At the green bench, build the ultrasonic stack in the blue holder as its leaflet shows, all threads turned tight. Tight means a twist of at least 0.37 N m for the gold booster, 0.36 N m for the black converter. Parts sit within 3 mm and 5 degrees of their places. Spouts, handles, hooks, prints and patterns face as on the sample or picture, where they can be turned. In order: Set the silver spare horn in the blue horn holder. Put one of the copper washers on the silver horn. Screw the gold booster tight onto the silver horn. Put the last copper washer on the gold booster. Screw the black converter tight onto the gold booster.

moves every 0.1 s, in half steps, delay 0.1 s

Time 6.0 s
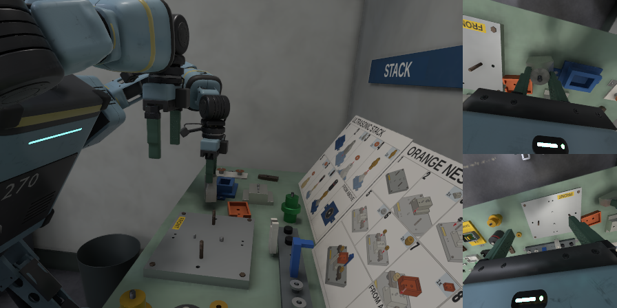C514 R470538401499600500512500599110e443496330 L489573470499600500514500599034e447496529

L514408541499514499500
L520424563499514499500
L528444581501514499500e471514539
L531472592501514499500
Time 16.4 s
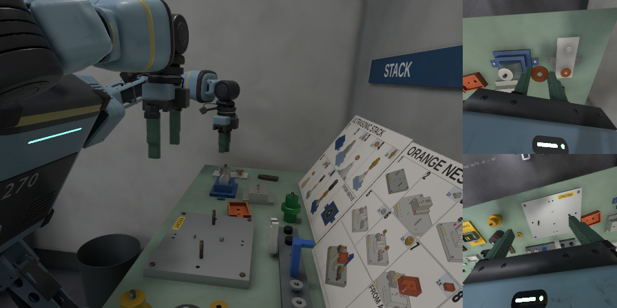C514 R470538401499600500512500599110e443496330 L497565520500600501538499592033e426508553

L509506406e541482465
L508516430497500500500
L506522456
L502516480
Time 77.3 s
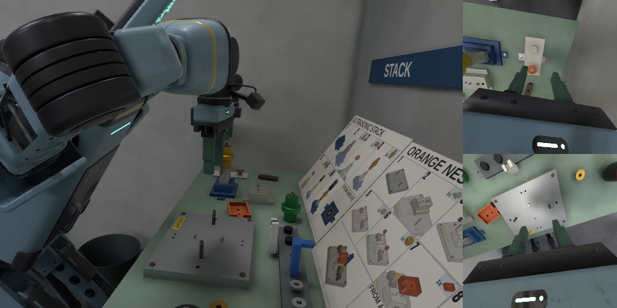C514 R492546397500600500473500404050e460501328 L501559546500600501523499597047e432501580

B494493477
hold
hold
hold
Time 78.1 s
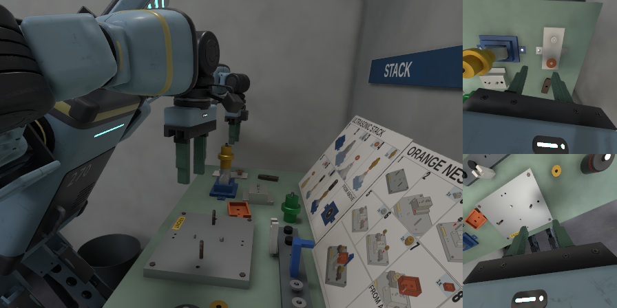C514 R485546385500600500466500406050e447501319 L505559533500600500530500595047e440501572

L506516505500500500504
L512536511
L516556518
L519570524
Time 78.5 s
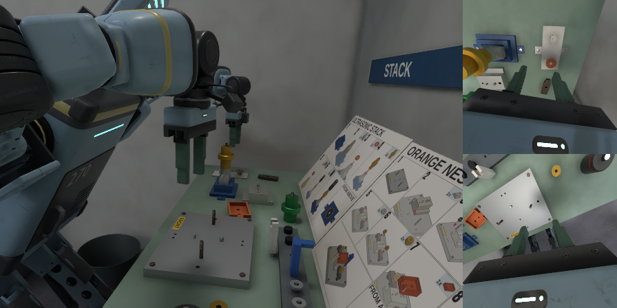C514 R485546385500600499466500406050e447501319 L507563534500600501530499595051e441502572

L522576523
L522574523
L518558519
L512540514
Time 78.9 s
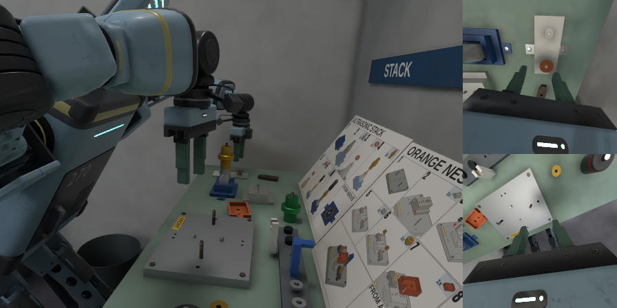C514 R485546385500600499466500406050e447501319 L511577538500600500530500595051e444508572

L506522505
hold
hold
hold
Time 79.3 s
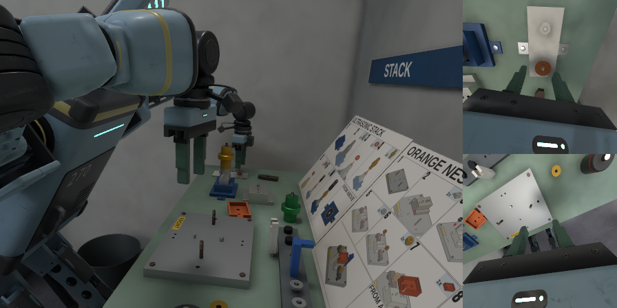C514 R485546385500600499466500406050e447501319 L513585541500600501530500595051e446509572

L500510506497500500500
L499520510
L499526510
L500524506
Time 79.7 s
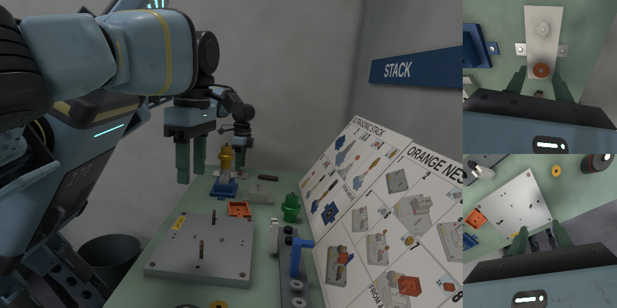C514 R485546385500600499466500406050e447501319 L513587542500600499530501595051e446511572

L500516500
L501508499
hold
hold
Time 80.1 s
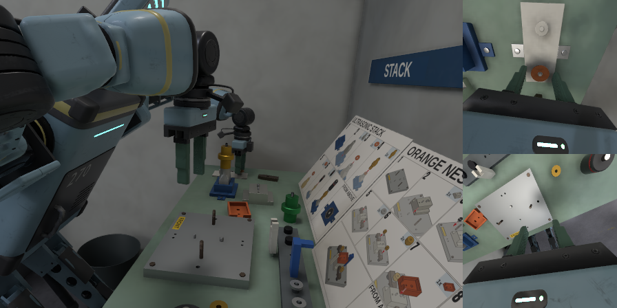C514 R485546385500600499466500406050e447501319 L513591542500600499530501595051e447512572

L500500500500500500460
L500500500500500500460
L500500500500500500460
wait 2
L500500500500500500462
hold
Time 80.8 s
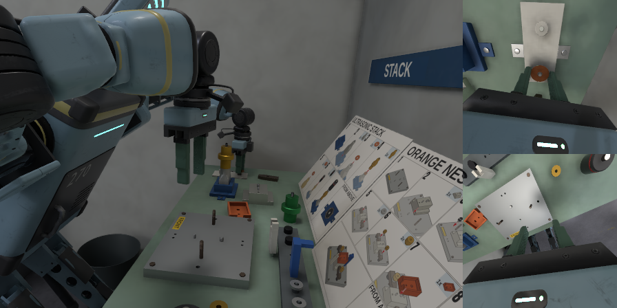C514 R485546385500600499466500406050e447501319 L513591542500600499531501595034e447512572

hold
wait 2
L500488500
L500472500
L499450499
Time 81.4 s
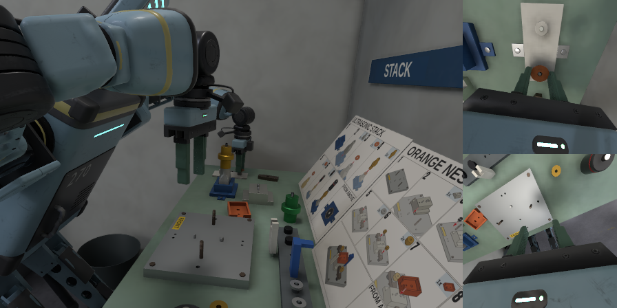C514 R485546385500600499466500406050e447501319 L513589543500600499530501595034e446512572

L498434496
L498416487
L495406479e490474496
L491406466
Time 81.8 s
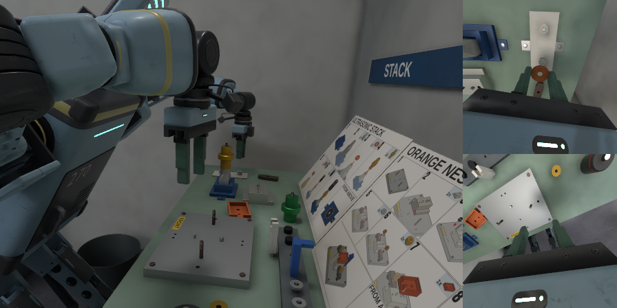C514 R485546385500600499466500406050e447501319 L513573541500600499530501595034e444507572

L486414454
L480426437
L477440423
L475454413
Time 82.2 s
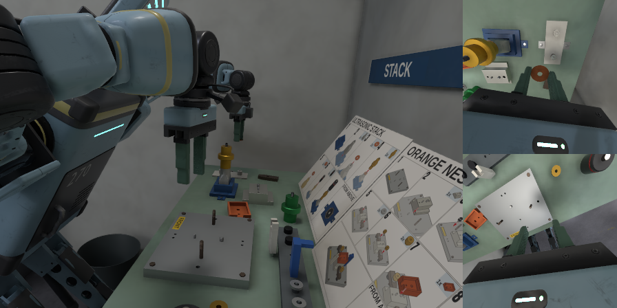C514 R485546385500600499466499406050e447501319 L509555529500600500530500595034e443499570

L471468409
L471478409
L473488412
L480502431
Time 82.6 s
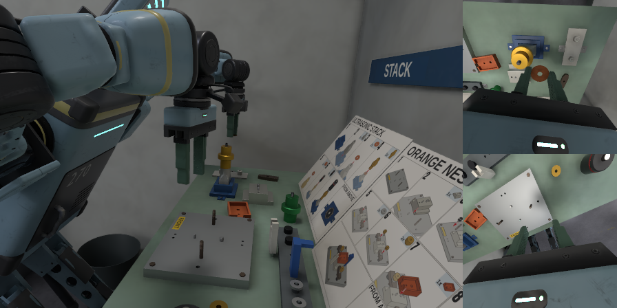C514 R485546385500600499466499406050e447501319 L502548509500600500530500595034e446491562

L486512457500500500500
L492512479
hold
hold
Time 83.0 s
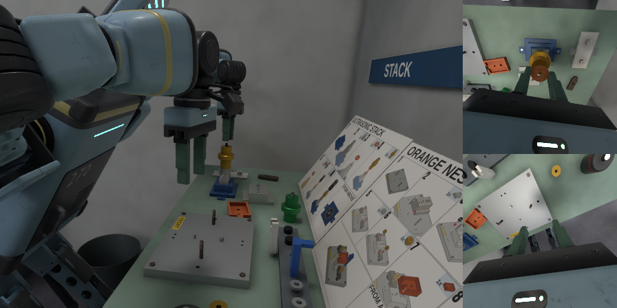C514 R485546385500600499466500406050e447501319 L500550501500600500530500595034e448487557

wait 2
L499506501
L499510501
L499510501
L499510501
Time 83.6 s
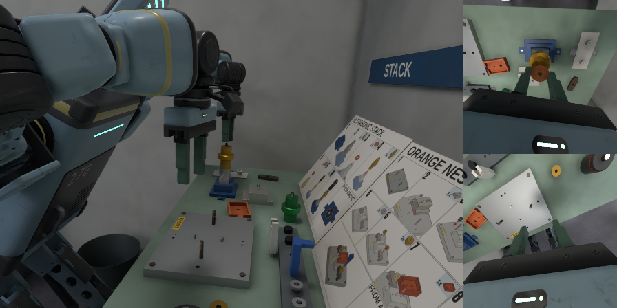C514 R485546385500600499466500406050e447501319 L500551501500600500530500595034e449488558

L499510501
L500508500
L500508500e506510503
L500510500
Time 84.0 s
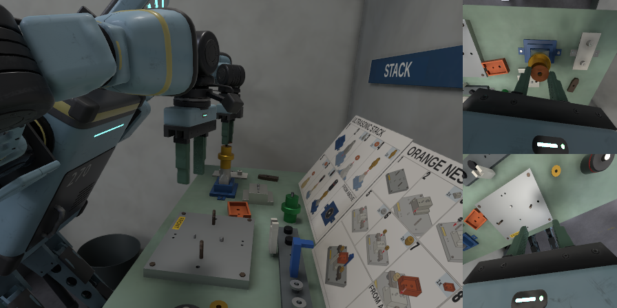C514 R485546385500600499466500406050e447501319 L499553501500600500530500595034e449488558

L500500500
hold
hold
hold
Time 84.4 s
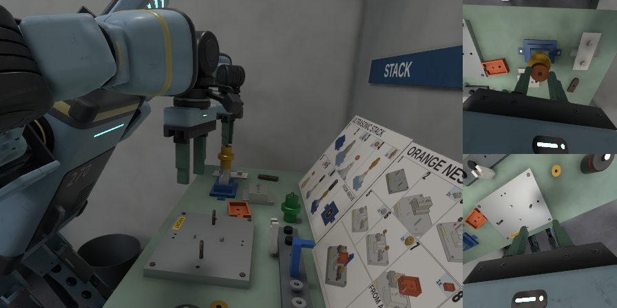C514 R485546385500600499466500406050e447501319 L499554501500600500530500595034e449489558

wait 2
L500494500
L500488500
L500490500
hold
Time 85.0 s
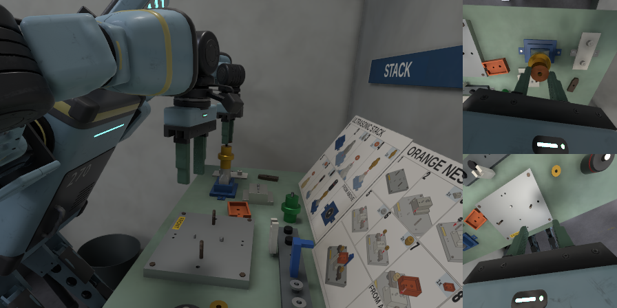C514 R485546385500600499466500406050e447501319 L499552501500600500530500595034e449489558

hold
hold
L500504500
L499508499
L499510499
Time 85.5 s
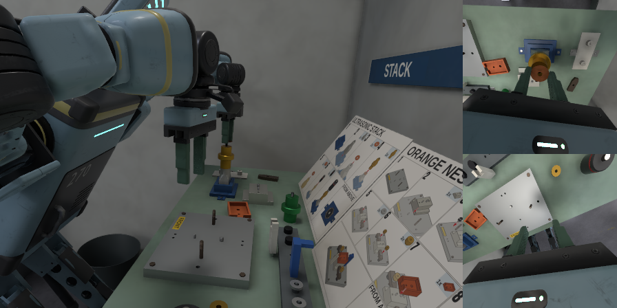C514 R485546385500600499466500406050e447501319 L499552501500600500530500595034e449489558

L500510500
L500510500
L500500500
hold
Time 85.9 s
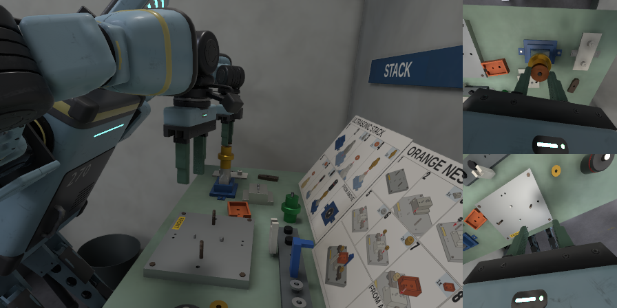C514 R485546385500600499466500406050e447501319 L499554501500600500530500595034e449489558

hold
hold
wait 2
L500492500
L500488500
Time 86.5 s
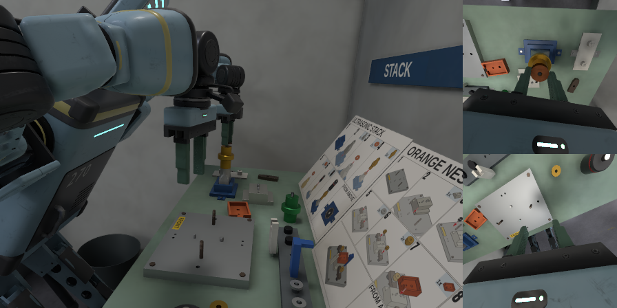C514 R485546385500600499466500406050e447501319 L499554501500600500530500595034e449489558

L500490500
hold
L500500500500500503500
hold
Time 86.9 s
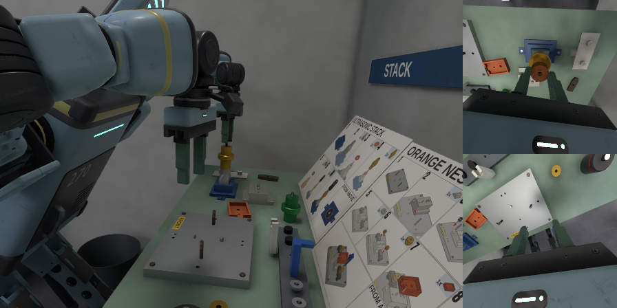C514 R485546385500600499466500406050e447501319 L499552501500600500530500595034e449489558

L500502500500500500500
hold
hold
L500504500
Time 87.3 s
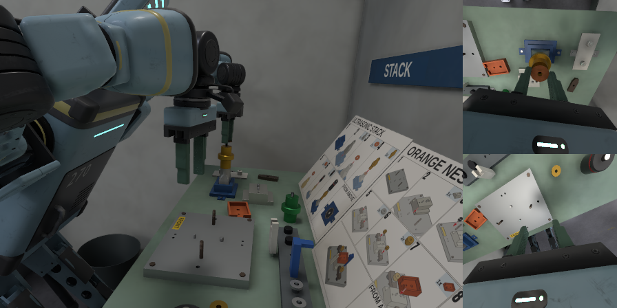C514 R485546385500600499466500406050e447501319 L499552501500600500530500595034e449489558

L500508500
L500510500
L500510500
L500508500
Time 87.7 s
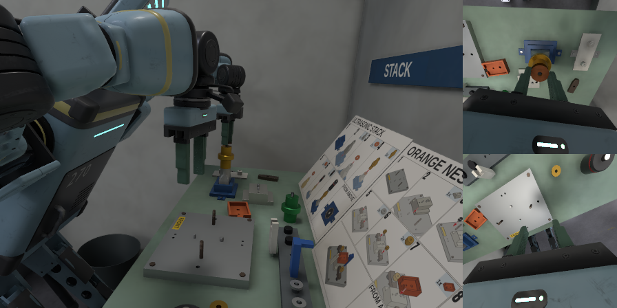C514 R485546385500600499466500406050e447501319 L499553501499600500530500595034e449489558

L500508500
L500508500500500497500
L500506500
hold
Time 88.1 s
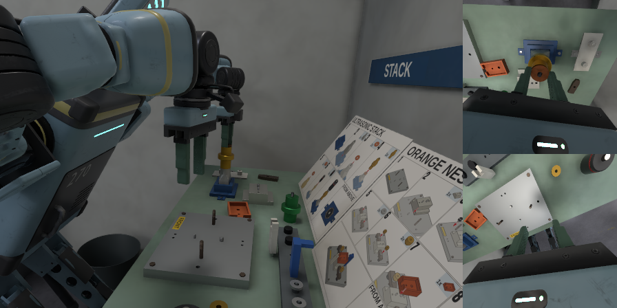C514 R485546385500600499466500406050e447501319 L499555501500600500530500595034e449490558

hold
L500500500500500500514
hold
hold
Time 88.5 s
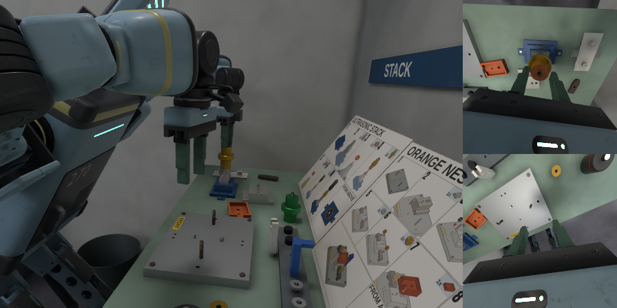C514 R485546385500600499466500406050e447501319 L499556501501600500530500595047e449490559

hold
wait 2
R502508483500490500524 L500490500
R505516463500480500500 L500476503
R506522447500474500500 L498464514
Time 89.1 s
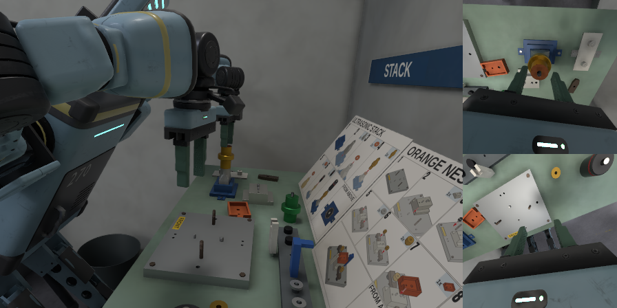C514 R485547382500600499471499404063e447502318 L499554501501600500530500595048e449490559

R507524440500470500500 L495460534
R508526439500466500500 L495468564501500501500
R508526439500466500500 L491480588
R507528440500468500500 L490490595
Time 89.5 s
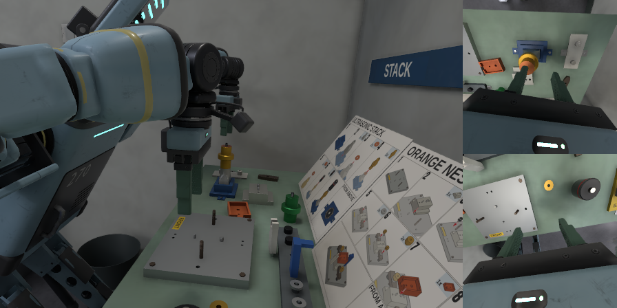C514 R487553369500600500494500400074e441510310 L498547511500600500530500595048e444490563

R507526440499468499500e464522474 L488496588
R507526438499466499500 L491498571
R508526439500466500500 L493498551
R508528439500468500500 L497498527501500501500
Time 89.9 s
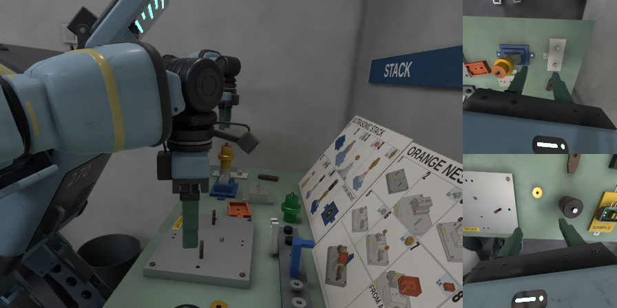C514 R488559356500600500519500402074e433516305 L496546529500600500530500595048e434497573

R510526437500468500500
R507526438499466501500
R507526440497468500500
R507522449499472499500
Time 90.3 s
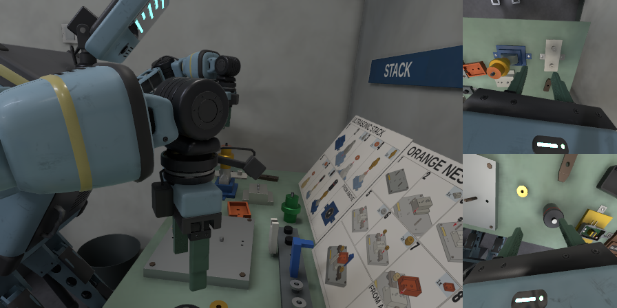C514 R490565342500600500543500410074e427522301 L496545531500600500530500595048e433498574

R506518459500478500500
R502510477500488500500
hold
hold
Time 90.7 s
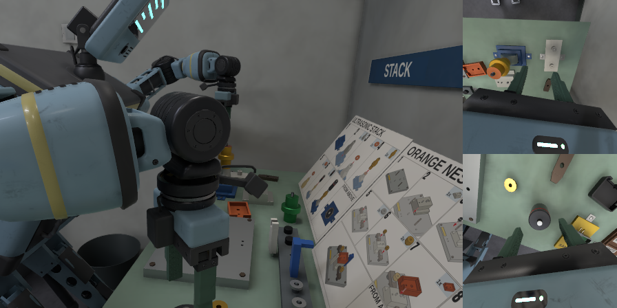C514 R490568335500600500555500416074e423524299 L496545531500600500530500595048e433498574

hold
hold
hold
R500518500
R500536500
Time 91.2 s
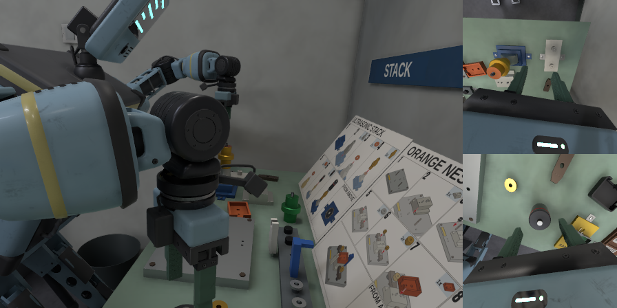C514 R490568335500600500555500416074e423524299 L495545531500600500530500595048e433498574

R499550499
R500556500
R500552500e496508499
R499540501e497502500
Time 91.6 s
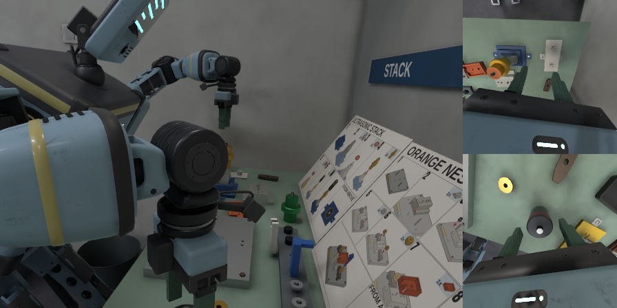C514 R490578335500600500555500416074e423527299 L495545531500600500530500595048e433498574

R500524500
hold
R500502500
R500502500500500500460
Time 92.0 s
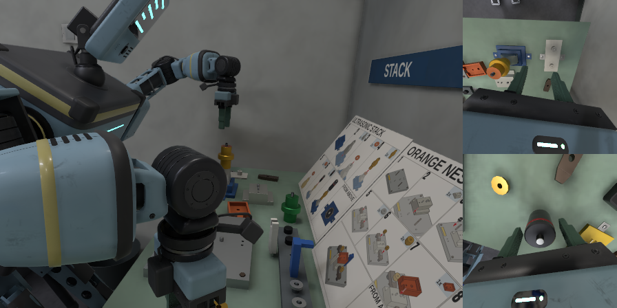C514 R490584335500600500555500416074e422528299 L495545531500600500530500595048e433498574

R500502500500500500460
R500500500500500500460
R500500500500500500460
R500500500500500500490
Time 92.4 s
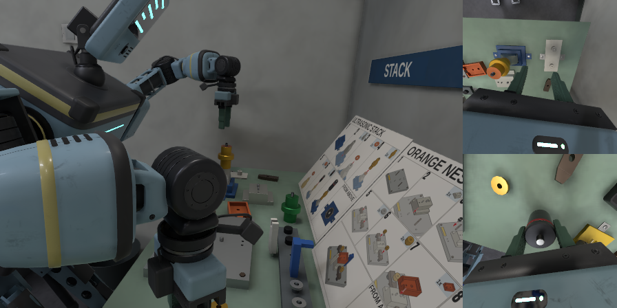C514 R490584335500600500555500416053e422528299 L495545531500600500530500595048e433498574

R500500500500500500490
R500500500500500500490
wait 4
R500486500
R500472500500498500500
R500450503500488500500
R500428508500478500500
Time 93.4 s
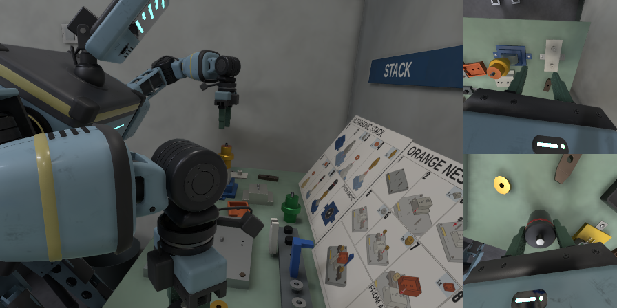C514 R490581335500600500556500417053e422527299 L496545531500600500530500595048e433498574

R501416523500472500500
R500414538499468499500
R500422552499466499500e532466516
R500432566500466500500e536458520
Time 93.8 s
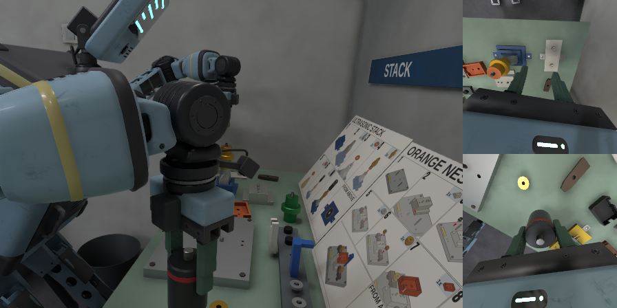C514 R490563341501600500573499432053e425523300 L496545531500600500530500595048e433498574

R502446576500466500500
R501456583500464500500
R500464588500464500500
R501470589500466500500
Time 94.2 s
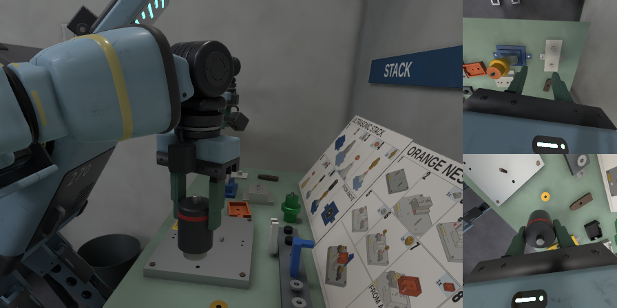C514 R491552358500600500589500454053e435515306 L496545531500600500530500595048e433498574

R501476592500466500500
R503480593500466500500e554470548
R501480592500466500500e551466554
R501480592500466500500e551472557
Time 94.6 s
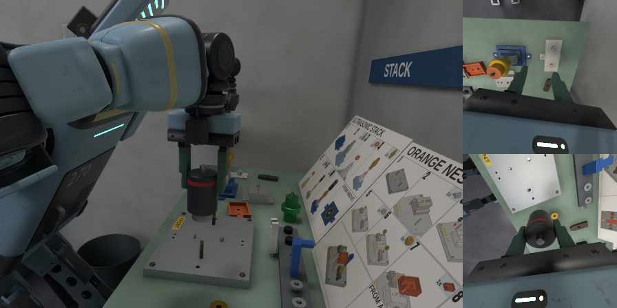C514 R491547379500600500598500479053e447509315 L496545531500600500530500595048e433498574

R501480592500466500500e550474561
R501480592500466500500e547474567
R501480592500466500500e544476569
R501480595500466500500e542478572
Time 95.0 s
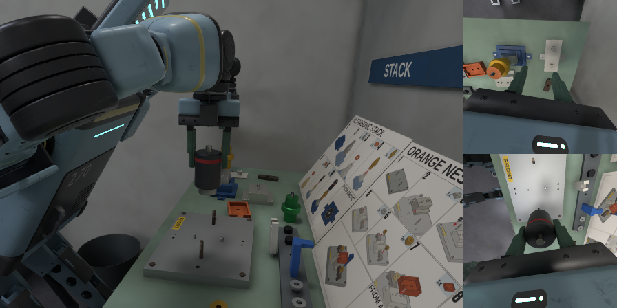C514 R492543399500600499600500506053e458503329 L496545531500600500530500595048e433498574

R501480595500466500500e539482575
R501480592500466500500e535486577
R501480592501464499500e531486581
R501480592500464500500e525488581
